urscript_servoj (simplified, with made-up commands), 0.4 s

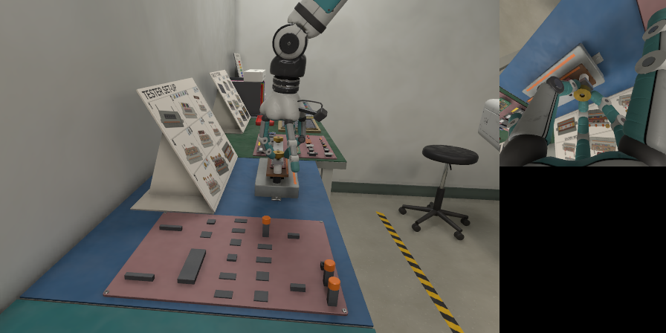R joints -4 30 110 -11 35 -6, 584 8 108, 9 -10 -99, 95 31 6, 24, tips 0 -20 148, 113 -37 129, 13 14 147, -11 17 150, -113 -37 129. Torso joints 694. Camera 357 720 322, 37 -87 -32, -92 -40 2
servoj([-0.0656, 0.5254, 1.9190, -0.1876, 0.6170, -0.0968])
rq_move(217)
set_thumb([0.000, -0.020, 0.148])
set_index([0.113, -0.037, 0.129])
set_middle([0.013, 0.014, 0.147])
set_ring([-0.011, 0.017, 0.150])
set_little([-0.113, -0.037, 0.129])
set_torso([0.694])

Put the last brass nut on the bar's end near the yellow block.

servoj([-0.0788, 0.5839, 1.8204, -0.1989, 0.7678, 0.7078])
rq_move(241)
set_thumb([0.000, -0.013, 0.144])
set_middle([0.006, 0.010, 0.144])
set_ring([-0.007, 0.008, 0.146])
set_little([-0.113, -0.036, 0.129])
